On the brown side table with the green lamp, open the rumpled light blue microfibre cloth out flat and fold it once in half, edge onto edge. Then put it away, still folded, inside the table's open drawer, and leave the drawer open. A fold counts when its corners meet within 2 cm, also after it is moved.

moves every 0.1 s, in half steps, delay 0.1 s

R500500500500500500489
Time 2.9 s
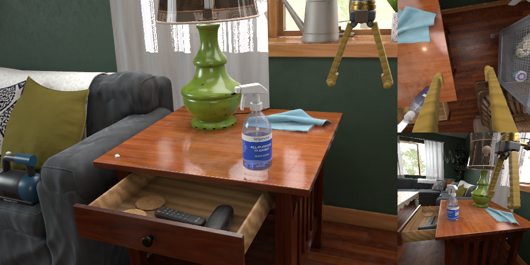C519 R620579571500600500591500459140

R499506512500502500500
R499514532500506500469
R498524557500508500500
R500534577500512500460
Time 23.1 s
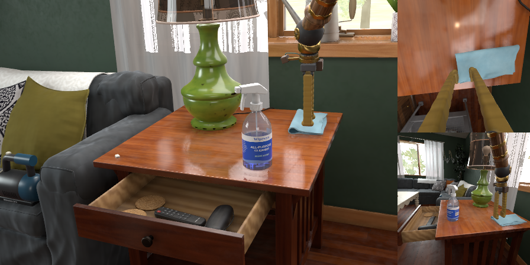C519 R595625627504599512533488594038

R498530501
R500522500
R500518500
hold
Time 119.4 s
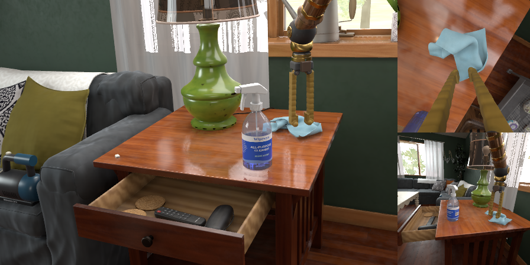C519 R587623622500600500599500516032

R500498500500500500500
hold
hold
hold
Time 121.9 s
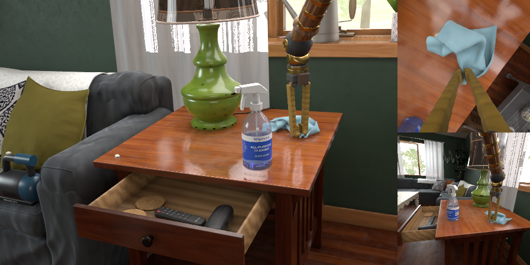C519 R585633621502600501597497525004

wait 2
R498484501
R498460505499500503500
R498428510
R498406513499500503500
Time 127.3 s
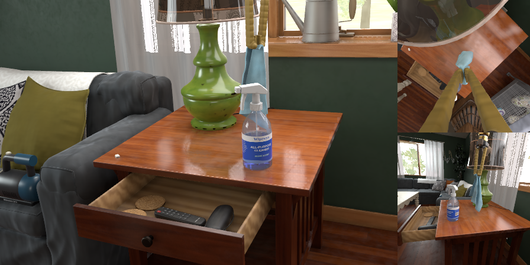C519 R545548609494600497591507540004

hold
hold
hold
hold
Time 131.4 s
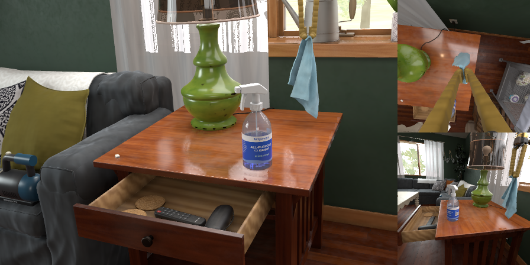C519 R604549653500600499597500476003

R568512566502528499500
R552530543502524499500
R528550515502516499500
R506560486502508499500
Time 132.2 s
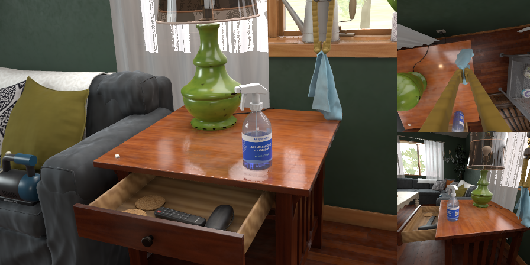C519 R613567655501600501592500460003

R476560441505492497500
R477558440505492497500
R478558441504492495500
R477554442504490495500
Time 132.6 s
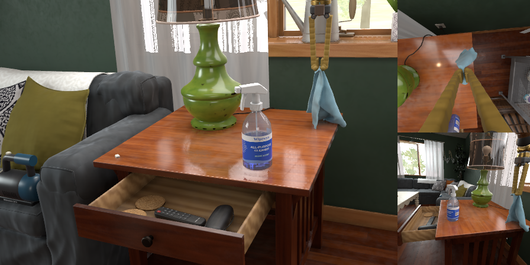C519 R608581642503600506594499465003

R477552444504486495500
R481546451504476495500
R484542456503468494500
R484538456503464492500
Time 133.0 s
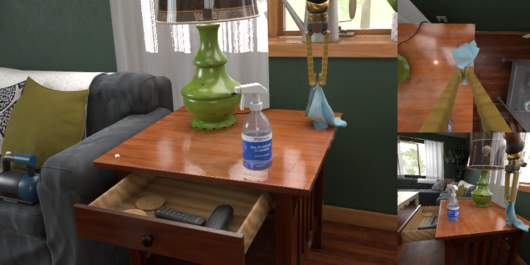C519 R603592631505599510598497479003

R482538457503464489500
R485540458503464489500
R485540458504464491500
R482538457504464491500
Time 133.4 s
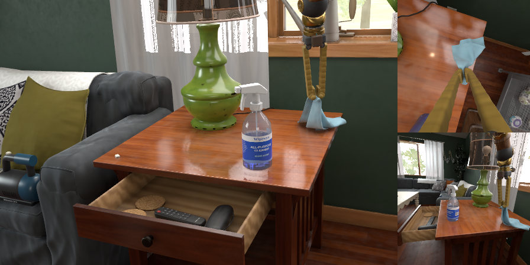C519 R600601622509598515599490505003

R482538457504464491500
R484538456503464492500
R484538456503462492500
R485534458503464489500
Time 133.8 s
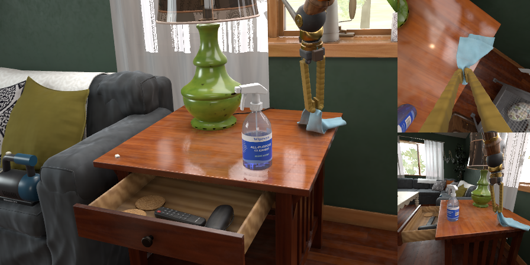C519 R596610611511597522592482534003

R487530462502466487500
R488528468503466485500
R488528468503466485500
R488526468503466485500
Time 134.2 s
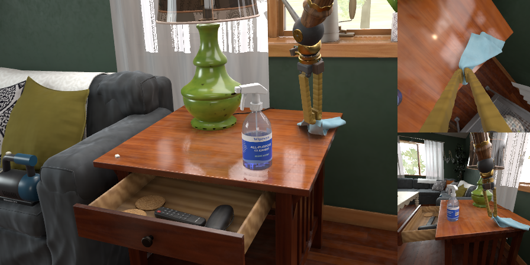C519 R593616605514595527580473553003

R490524467503466485500
R488526468503466485500
R488526468503466485500
R490524467503468485500
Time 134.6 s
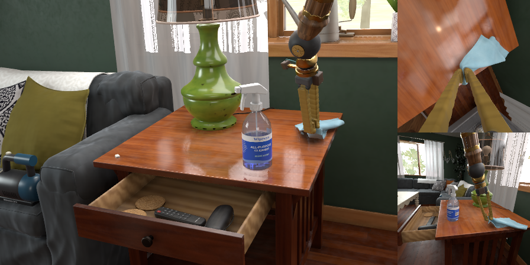C519 R590622598517593534561463571003

R488520468504472487500
R488518468502474487500
R489516470502478487500
R492510481503488492500
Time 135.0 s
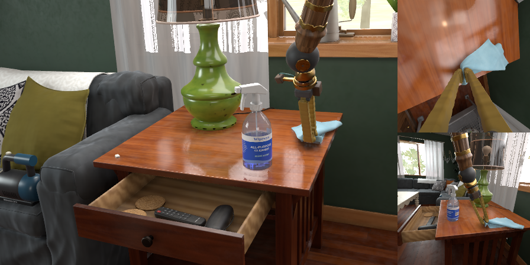C519 R588626591518590540541456580003

R496502493501496497500
hold
hold
hold
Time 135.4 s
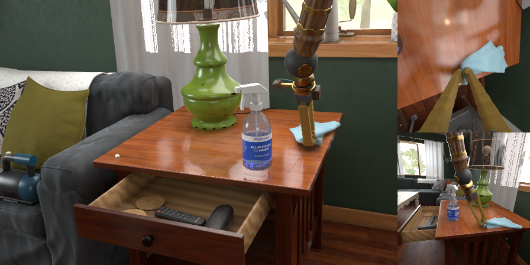C519 R587627589519589541537455581003

R500500500500500500516
hold
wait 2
R500498500
hold
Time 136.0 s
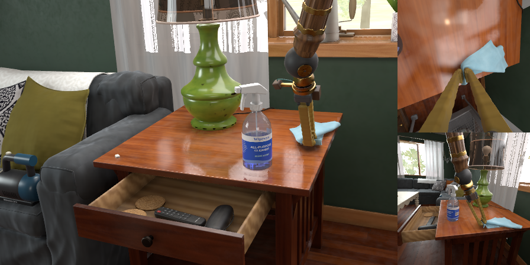C519 R587627589519589541537455581009

hold
hold
R499498498500500500503
R495484491496500502500
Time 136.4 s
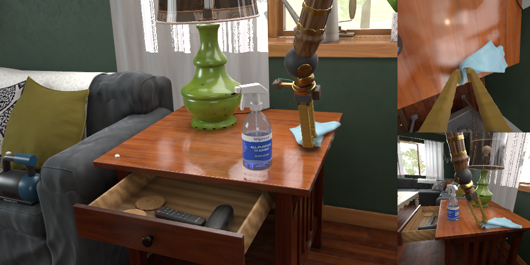C519 R587627589519589541537455581021

R492470484493500504500
R492466493492508506500
R492468506489516510503
R493470522489522513500
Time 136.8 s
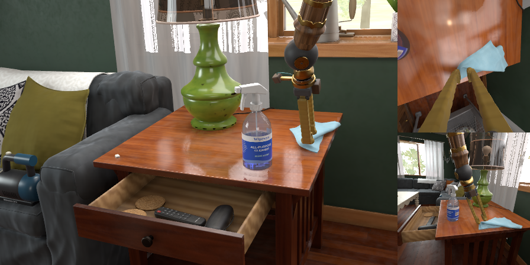C519 R586622588517592536542460581024

R495474534490528515500
R495478541490532516500
R495480543490532516500
R495484546490532516500
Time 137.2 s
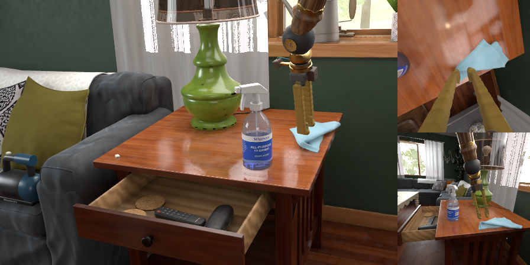C519 R584616595514596526562471573026

R496488547490532515503
R497494551490534512500
R496498556493534508500
R498506560495534507500
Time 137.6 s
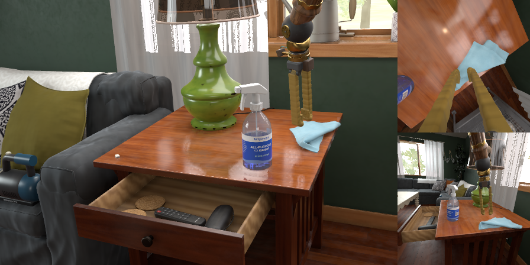C519 R583614606509598516580483557026

R498510562495536507500
R499514564492536506500
R499512564494536505500
R498514562494536505500
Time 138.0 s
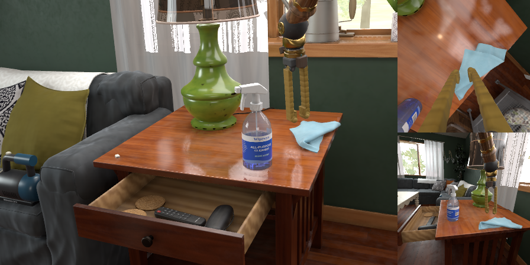C519 R583616619508599507593490534029

R498512562495534507500
R499512555495530507500
R500508547496526505500
R500506530499516503500
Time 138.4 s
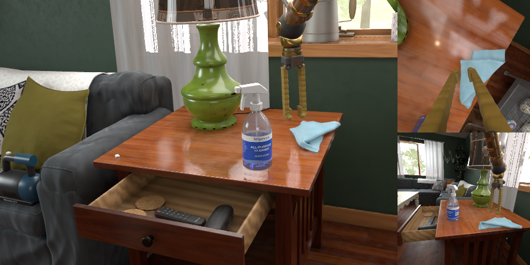C519 R583619632504600500599496511029

hold
R498498501
hold
hold
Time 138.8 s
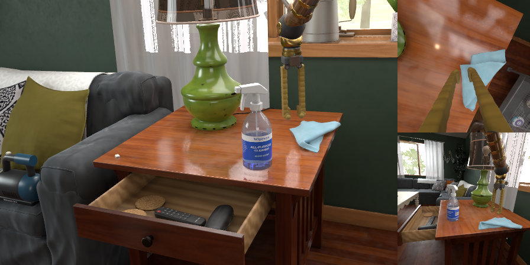C519 R583619634504600500600496506029

hold
R503514496
R504530491
R505542488500498500500
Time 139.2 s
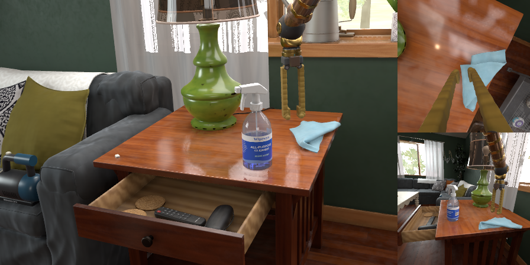C519 R583622634504600500600496506029

R504544487
R503540492500498500500
R501530497
R500524500
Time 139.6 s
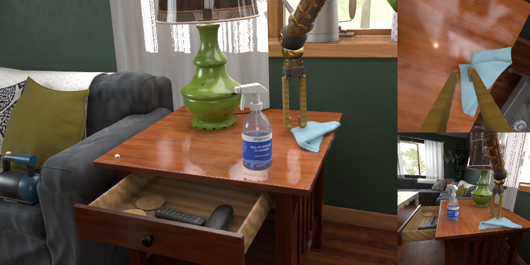C519 R584630632504600500600496508029

R500518500
hold
R499510498500500500490
R499510498501500502490
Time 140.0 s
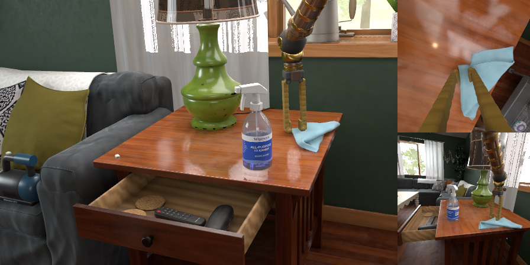C519 R584632632505600500600495508029

R500510500499500503490
hold
R499510498499500503490
R496510497501500502490
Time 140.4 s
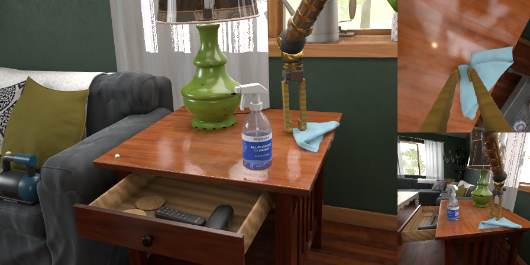C519 R584632632505600500600495508020

R496510497501500502490
R497510499499500503490
R499510498500500504490
R499510498500500504491
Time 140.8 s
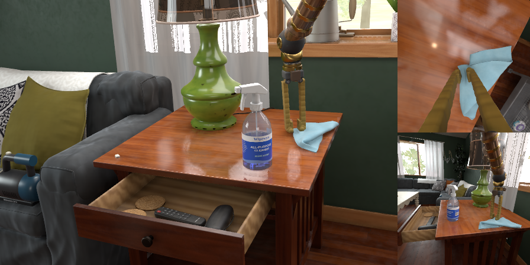C519 R584632632505600500600495508014

R496512497499500503494
R496510497499500503494
R496512497499500503494
R499512498499500503495
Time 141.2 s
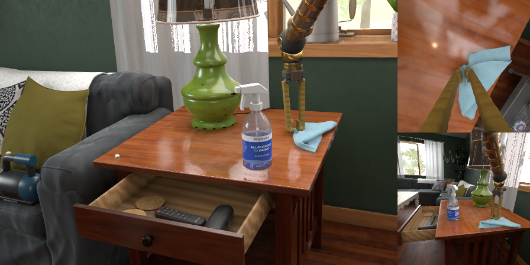C519 R584632632505600500600495508005

hold
hold
hold
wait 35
R496498497501500502509
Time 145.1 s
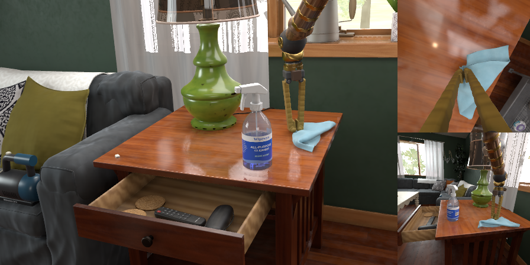C519 R584632632504600500600496508000

R493486499501500502518
R484472504500500509500
R476460510498500517526
R475458513499500519500
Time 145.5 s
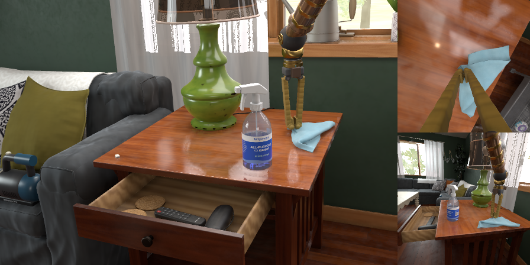C519 R581626633498600500600502508005

R478468509499500519500
R488482506
hold
hold
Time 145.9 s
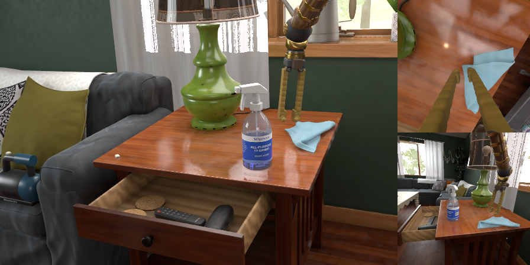C519 R578622634490600499599510508026

hold
R489516497
R479532495
R479538495
R485532497
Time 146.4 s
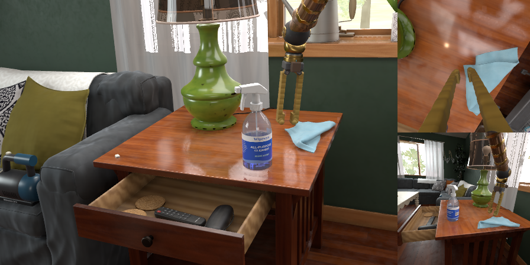C519 R575627634490600499599510508026

R490526498
R493522499500498500500
R478512496500490500500
R460506492501482502500
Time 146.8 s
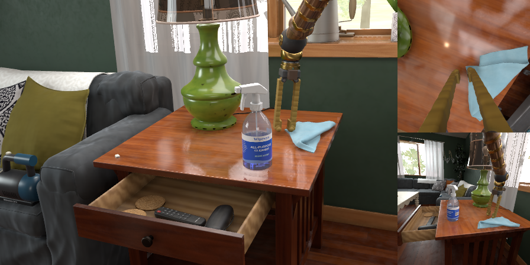C519 R572632633490600499599510511026

R446508488501476502500
R442506485498474501500
R443506482498472501500
R443506478499470503500
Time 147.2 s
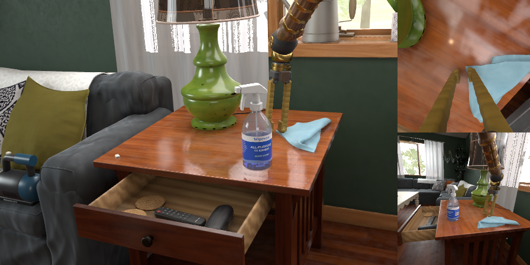C519 R562632631491600497596509526027

R446506474499468503500
R448506471499468503500
R451506471498472501500
R460506476498476501500
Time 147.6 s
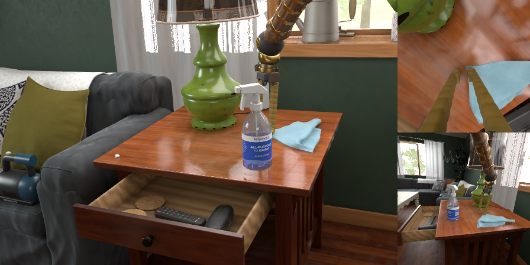C519 R551632626492600495587510547026

R476506485499486503500
R492506493499494503500
hold
R499506498
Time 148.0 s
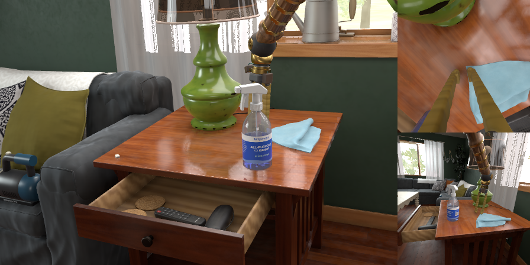C519 R547632624492600495583510555026

R495506496
R487506484498492501500
R476506472498482501500
R468506465498476501500
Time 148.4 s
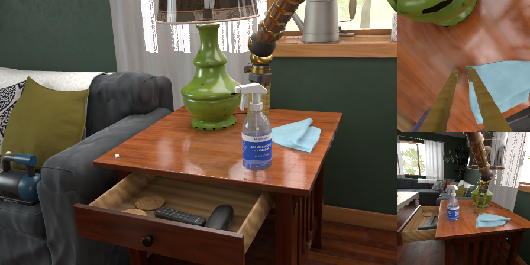C519 R545632622492600494581510558026

R465506459498474501500
R465506455498472501500
R465506455498472501500
R467506454498472501500
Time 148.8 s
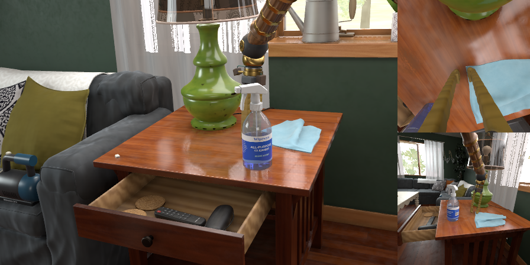C519 R538632614494600493568509573026

R469506453498472501500
R471506450498472501500
R472506451496474502500
R475506457496476502500
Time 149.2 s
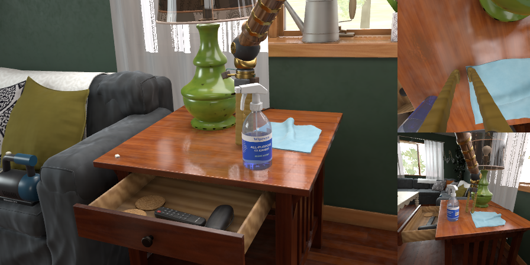C519 R532632604495600492552509585027

R479506464496480502500
R489506474498488501500
R496506488
hold
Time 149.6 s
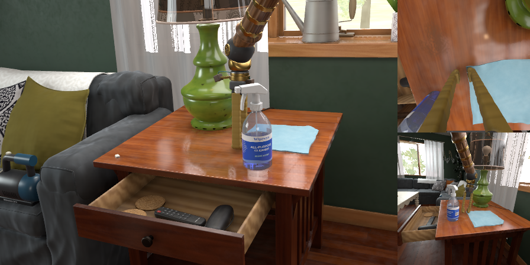C519 R528632598496600492541509591026

hold
R505488502
R513470504498502501500
R529468512498514501500
